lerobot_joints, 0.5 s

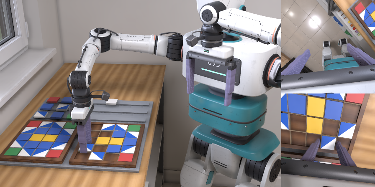R joints 101 52 -109 92 97 -80 -88, 498 -303 40, 0 0 -100, 81 59 0, 57. L joints 129 29 -86 113 -49 97 -92, 295 79 283, 0 0 -100, 0 -100 0, 128. Torso joints 351. Base. Camera 1230 681 787, -66 -63 -41, -68 73 -2
{"right_j1.pos": 101.3, "right_j2.pos": 51.6, "right_j3.pos": -109.1, "right_j4.pos": 91.9, "right_j5.pos": 96.9, "right_j6.pos": -79.5, "right_j7.pos": -87.7, "right_grip.pos": 45, "left_j1.pos": 128.9, "left_j2.pos": 29.2, "left_j3.pos": -85.8, "left_j4.pos": 112.9, "left_j5.pos": -49.4, "left_j6.pos": 96.8, "left_j7.pos": -92.3, "left_grip.pos": 100, "t1.pos": 351.1, "forward.pos": 0.0, "left.pos": 0.0, "turn_left.pos": 0.0}

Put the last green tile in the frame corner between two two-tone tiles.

{"right_j1.pos": 104.6, "right_j2.pos": 61.0, "right_j3.pos": -107.7, "right_j4.pos": 96.2, "right_j5.pos": 96.5, "right_j6.pos": -84.2, "right_j7.pos": -93.1, "right_grip.pos": 45, "left_j1.pos": 128.9, "left_j2.pos": 29.2, "left_j3.pos": -85.8, "left_j4.pos": 112.9, "left_j5.pos": -49.4, "left_j6.pos": 96.8, "left_j7.pos": -92.3, "left_grip.pos": 100, "t1.pos": 351.1, "forward.pos": 0.0, "left.pos": 0.0, "turn_left.pos": 0.0}
